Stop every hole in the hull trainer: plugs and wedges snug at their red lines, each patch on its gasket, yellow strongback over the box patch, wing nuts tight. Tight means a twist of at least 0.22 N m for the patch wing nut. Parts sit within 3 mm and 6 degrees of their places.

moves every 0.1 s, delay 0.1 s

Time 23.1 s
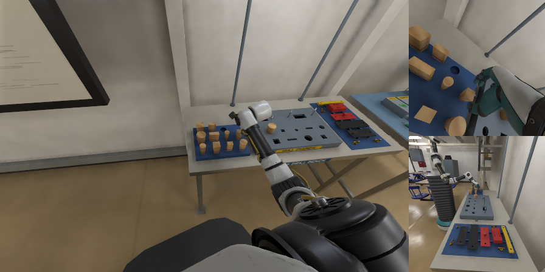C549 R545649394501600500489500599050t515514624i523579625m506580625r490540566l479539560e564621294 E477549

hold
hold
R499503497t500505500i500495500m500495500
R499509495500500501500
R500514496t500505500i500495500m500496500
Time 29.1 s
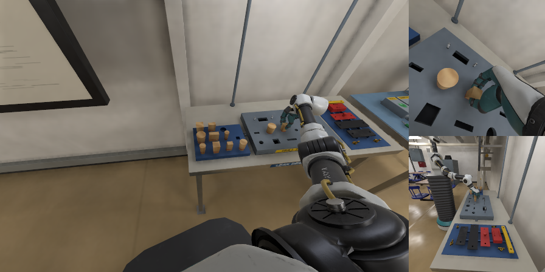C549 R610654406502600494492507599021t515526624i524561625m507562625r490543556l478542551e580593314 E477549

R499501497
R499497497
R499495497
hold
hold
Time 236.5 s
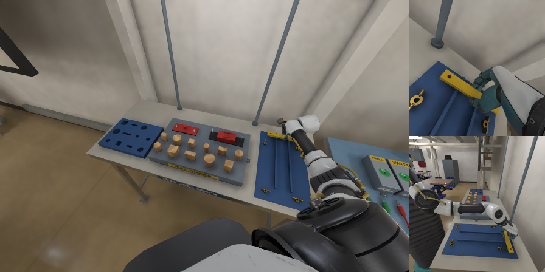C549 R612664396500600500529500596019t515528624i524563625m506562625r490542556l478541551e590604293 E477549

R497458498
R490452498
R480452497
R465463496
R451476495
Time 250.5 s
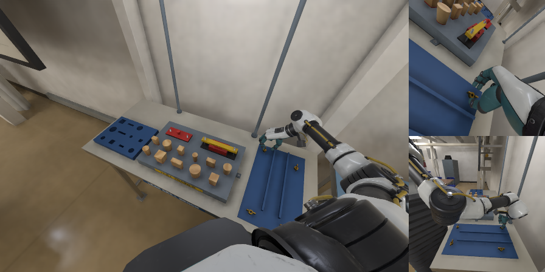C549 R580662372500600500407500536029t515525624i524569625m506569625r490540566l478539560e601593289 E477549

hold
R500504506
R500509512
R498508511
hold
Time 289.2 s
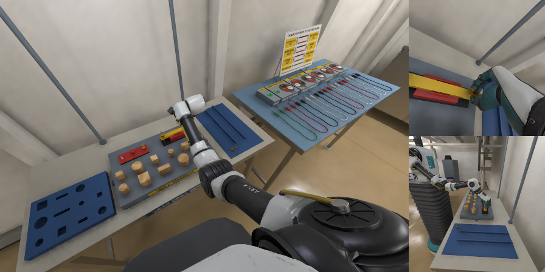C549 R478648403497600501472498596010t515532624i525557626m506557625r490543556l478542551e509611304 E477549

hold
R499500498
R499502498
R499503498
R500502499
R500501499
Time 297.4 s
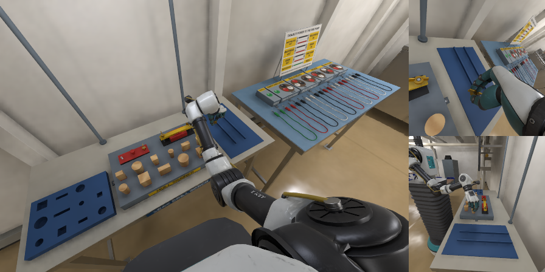C549 R509639397500600500541500591009t514534624i524558626m506558625r490543556l478542551e517618300 E477549

hold
hold
hold
R500499498
hold
hold
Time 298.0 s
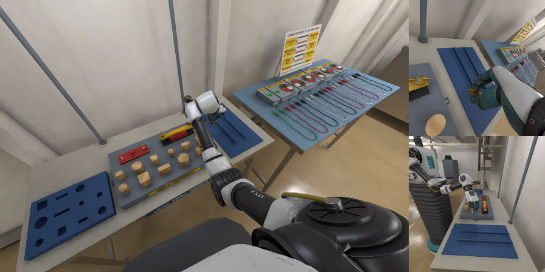C549 R509640397500600500541500591009t514534624i524558626m506558625r490543556l478542551e517618300 E477549

hold
B500500503
B499501511
B499502523
B498503536
B497504547
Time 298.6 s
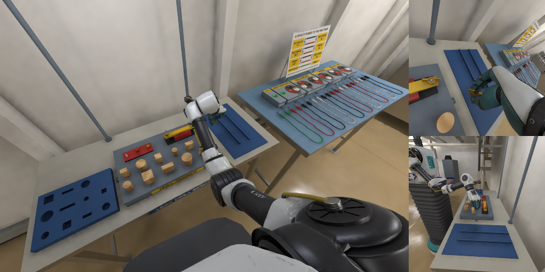C549 R509640397500600500541500591009t514534624i524558626m506558625r490543556l478542551e517618300 E477549

B497505556
B497505564
B496506571
B495506573
B495506577
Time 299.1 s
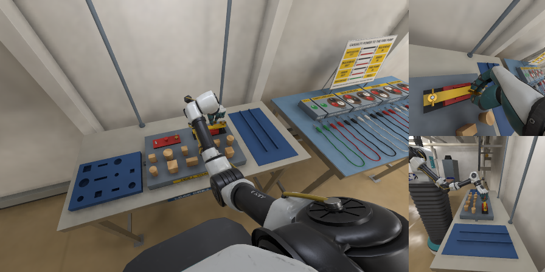C549 R509640396500600500541500591009t514534624i524558626m506558625r490543556l478542551e517618300 E477549

B496506576
B496506574
B496506568
Rt503511497 B496505563
B497504555
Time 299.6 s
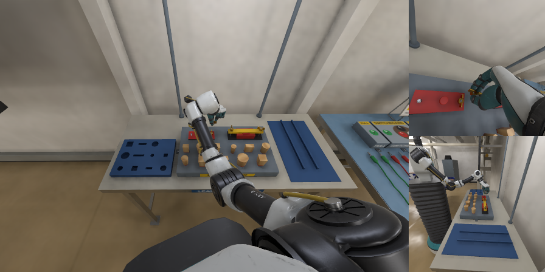C549 R509640397500600500541500591009t514534624i524558626m506558625r490543556l478542551e518618300 E477549

B497504545
B498503534
B499502521
B500501510
hold
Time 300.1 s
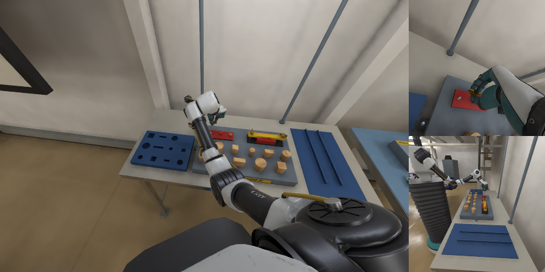C549 R510640397500600500541500591009t514533624i524558626m506558625r490543556l478542551e518618301 E477549

hold
hold
hold
hold
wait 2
R497509498
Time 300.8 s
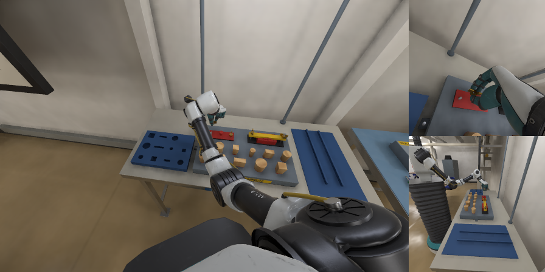C549 R509640397500600500541500591009t514533624i524558626m506558625r490543556l478542551e517618300 E477549

R495519497500499500500
R495523496
R497519497
R498511498500500501500
hold
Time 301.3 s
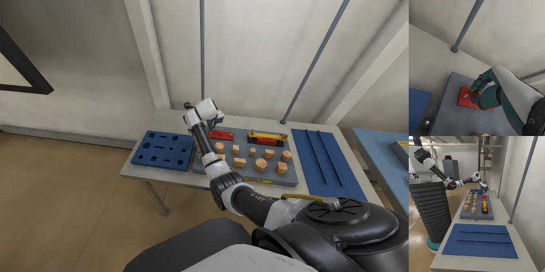C549 R508649396500600500540500592009t514533624i524558626m506558625r490543556l478542551e517620298 E477549

hold
Ri498490496
hold
R499501498
R500508498501500501500t503510497i498492497m500497498
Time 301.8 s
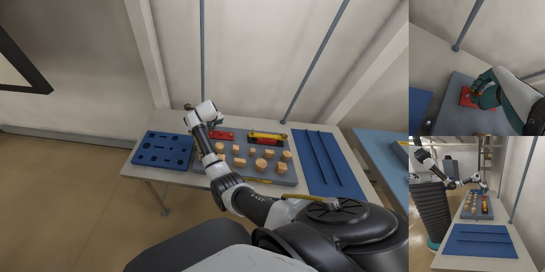C549 R508649396499600500540501592009t514533624i524557626m506558625r490543556l478542551e518620297 E477549

R500511498t503508498i498494498m500498499
R500510498
R499506499501500500500
R499505498
R499503498
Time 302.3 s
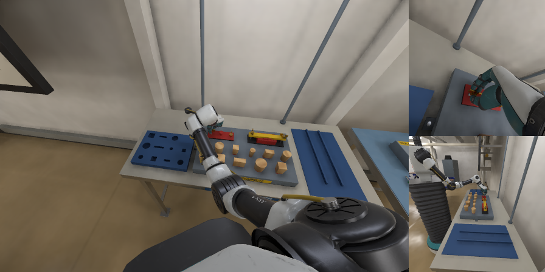C549 R508655396498600501540500592010t515533625i524557626m506558625r490543556l478542551e518621296 E477549

R500502499
R500502499
hold
hold
hold
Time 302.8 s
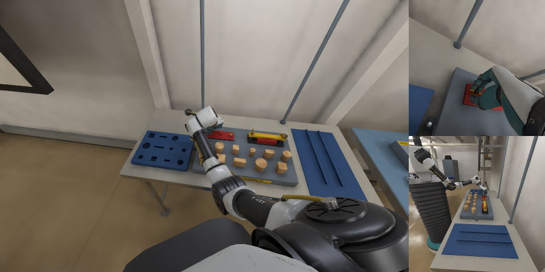C549 R508656396498600501540500592010t515533625i524557626m506558625r490543556l478542551e519622296 E477549

R500500498
R500502498
R500504499
R500503499
Rt501508497r500500501
R500500498t501510497i499492497
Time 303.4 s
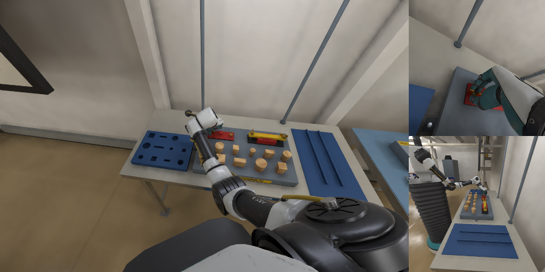C549 R508658396498600501540500592010t515533624i524557626m506558625r490543556l478542551e519622296 E477549

Rt501511497m501497499
Rt501512497i498491497r500500499
Rm500497499
Rt501506498i499496498m500498499
Rt500500499i501500500m499500500r500500501
Rt500498500i500502500m500502500
Rt500496500i500504500m500505500
Rt500491500i501511499m500511500r500499502l500499501
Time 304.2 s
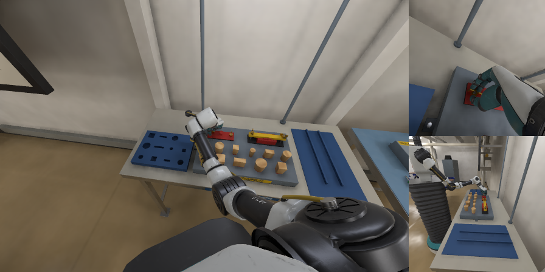C549 R508658396498600501540500592013t515531624i525559626m506559625r490543557l478542551e519622295 E477549

Rt500493500i500512499r500498503l501497503
Rt500497500i499507500r500499503l500499504
Ri498501500r500497504l500499503
R499498499r500499506l500501504
Rl501499504
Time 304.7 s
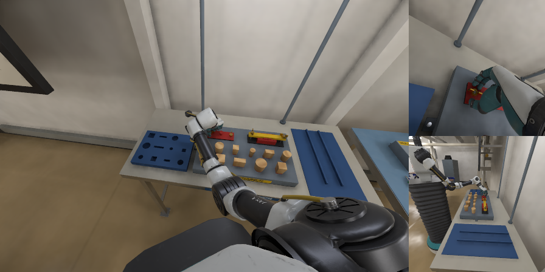C549 R508658396498600501540500592030t515524624i524570625m506569625r490540562l478540555e519622295 E477549

Rl501499504
Rr500500501
hold
R500496499
R500486499
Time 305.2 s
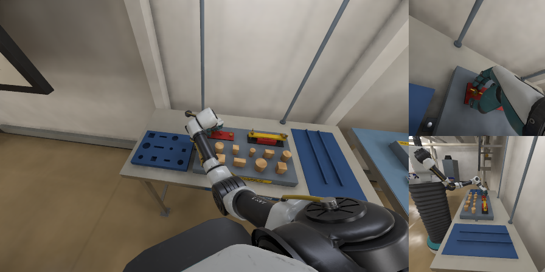C549 R508658396498600501540500592029t515525624i523569625m506569625r490540566l479539560e519622295 E477549

R499474499
R499470499
R499474498
R500484498
R499493499
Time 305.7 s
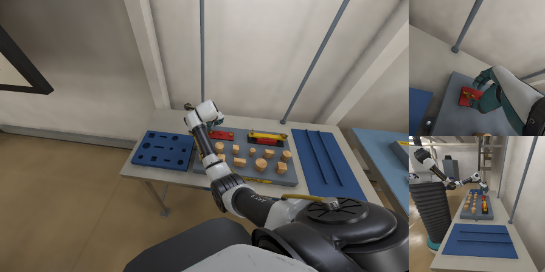C549 R508647396498600501540500592029t515525624i523569625m506569625r490540566l479539560e518620297 E477549

hold
hold
hold
Rt505502500i501504501m500501501
Rt529515497i502519501m501514504r500499504l500500501
Rt547535485i503548492m500539503r498509534l500500514
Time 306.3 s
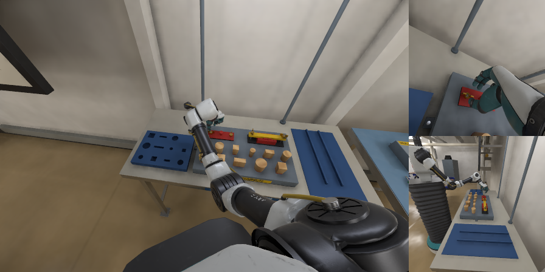C549 R508647396498600501540500592031t525528624i525576626m506573627r490540567l479539560e518620297 E477549

Rt544551469i502559479m499567487r493550554l492522540
Rt518558458i501546475m498563476r493594531l482564536
Rt494546464i500525481m498539476r495592494l478579508
Rt487525481i500511490m499515487l488555487
Rt491507496i499500500m500503497r500514489l498519488
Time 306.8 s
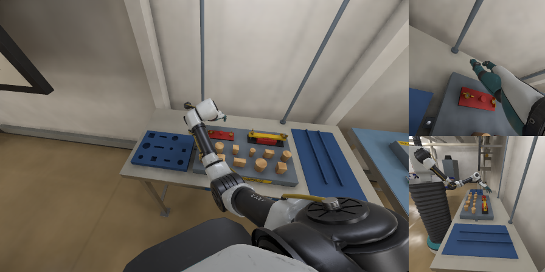C549 R508647396498600501540500592031t561600576i527641599m504651605r483640602l458615593e518620297 E477549

Rt497493506i493477518m499479515r500495504l501502498
Rt494479512i490445529m499432520r502456520l502484510
Rt484466511i493420520m501403487r505413502l511443510
Rt471458500i498432505m502424456r506414463l517425479
Rt474466494i500462497m504465453r505450447l513447460
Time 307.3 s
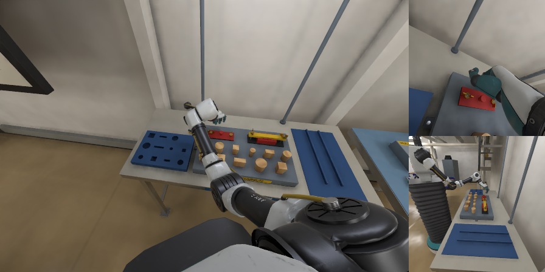C549 R508647396498600501540500592000t541568588i517561628m505551598r488553602l469557597e518620297 E477549

Rt483479494i501487497l509481466
Rt491490496l503498488
Rt497497498m500500498r500500497l501500494
R499499497500497500500t498498499i499500500
R497501495500490499500t498498499i500499500
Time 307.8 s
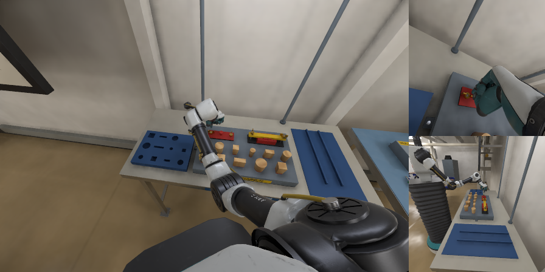C549 R507647395498600501538500592000t523546581i517549625m506543574r490540566l477539560e518620297 E477549

R496504494500484499500
R495504494500479499500
R495504494500480499500
R495505494500484499500
R496504495500490499500
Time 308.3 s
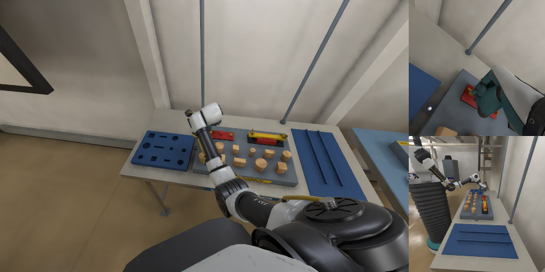C549 R505650393500600500508500600000t521544580i517548625m506544574r490540566l478539560e521624294 E477549

R498501497500495500500
hold
hold
hold
R499504498
R499510498
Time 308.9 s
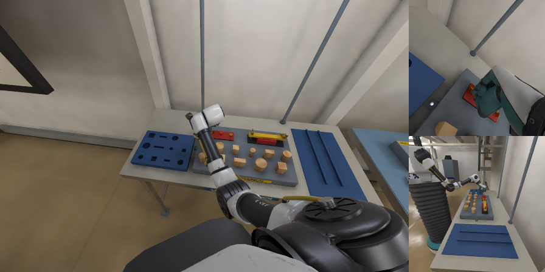C549 R505651393500600500504500600000t521544580i517548625m506544574r490540566l478539560e522624293 E477549

R499513498
R499512500
R498507506
R496502513
R499498516
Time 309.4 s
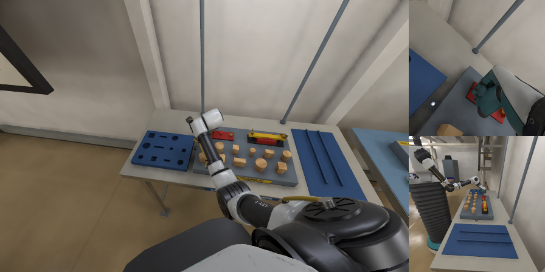C549 R504657394500600500504500600000t521544580i518546624m506544574r490540566l478539560e522623295 E477549

R504498516
R510498511i499504501
R514498504i499505502
R515498496i499504501
R516498490
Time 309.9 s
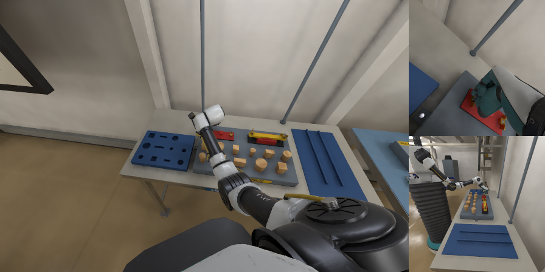C549 R508657400500600500504500600000t521544580i518546624m506544574r490540566l478539560e526622298 E477549

R513499485
R509499482i499501501
R501499482i500500501
R494499484i500499500
R488499489i500499500
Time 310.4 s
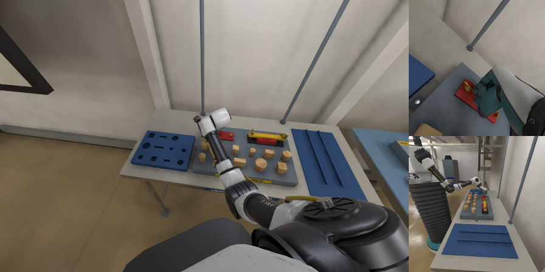C549 R512657393500600500504500600000t521544580i516554626m506544574r490540566l478539560e528626292 E477549

R485500495i500497499
R483499502i500496499
R481499508i501495498
R483498513
R489498516500500500500i500501500
